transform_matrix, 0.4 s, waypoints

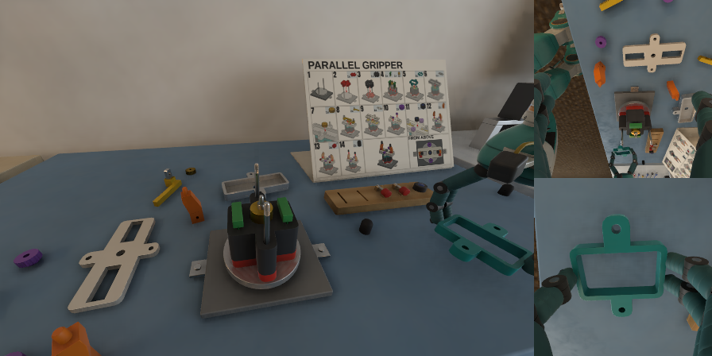R 335 -336 51, 0 0 -100, 97 25 0, 79, tips 0 -52 146, 12 45 147, -12 45 147. L 344 254 225, 0 -30 -95, 100 -7 3, 126, tips 0 75 145, 12 -74 147, -12 -74 147. Base. Head -9 30. Camera 197 -15 251, 85 -14 -51, -16 -99 0
right matrix: -0.254 0.967 -0.002 0.335 0.967 0.254 0.001 -0.336 0.001 -0.002 -1.000 0.051; gripper: 0.079; thumb: 0.000 -0.052 0.146; index: 0.012 0.045 0.147; middle: -0.012 0.045 0.147
left matrix: 0.075 0.997 0.005 0.344 0.950 -0.070 -0.303 0.254 -0.302 0.027 -0.953 0.225; gripper: 0.126; thumb: 0.000 0.075 0.145; index: 0.012 -0.074 0.147; middle: -0.012 -0.074 0.147
base: 0.000 0.000 0.000
head: -0.162 0.532

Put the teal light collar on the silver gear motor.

right matrix: 0.205 0.979 0.001 0.342 0.979 -0.205 0.001 -0.290 0.001 0.001 -1.000 0.136; gripper: 0.064; thumb: 0.000 -0.041 0.146; index: 0.012 0.037 0.146; middle: -0.012 0.035 0.147
left matrix: 0.075 0.997 0.004 0.344 0.950 -0.070 -0.303 0.254 -0.302 0.027 -0.953 0.225
head: -0.160 0.532
